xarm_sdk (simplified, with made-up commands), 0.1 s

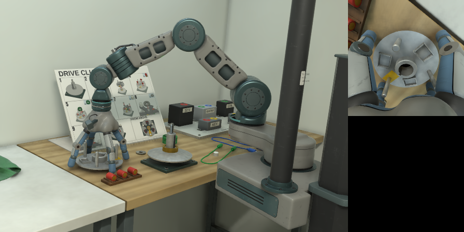R 474 397 842, 0 0 -100, 100 -1 0, 160, tips 0 -92 157, 93 0 157, 0 92 157, -93 0 158. Base. Camera -763 976 1315, 80 -55 -23, -55 -83 7
arm.set_servo_cartesian([473.8, 397.2, 841.8, 179.9, 0.1, 89.6])
arm.set_gripper_position(850)
arm.move_thumb(0.0, -92.3, 157.5)
arm.move_index(92.8, 0.0, 157.5)
arm.move_middle(0.0, 92.4, 157.4)
arm.move_ring(-92.6, 0.0, 157.7)
base.move(0.0, 0.0, 0.0)

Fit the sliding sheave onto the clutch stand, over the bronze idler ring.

arm.set_servo_cartesian([473.8, 397.2, 842.1, 179.9, 0.0, 89.6])
arm.move_thumb(0.0, -87.3, 157.5)
arm.move_index(87.8, 0.0, 157.5)
arm.move_middle(0.0, 87.4, 157.4)
arm.move_ring(-87.6, 0.0, 157.6)
base.move(0.1, 0.0, 0.0)
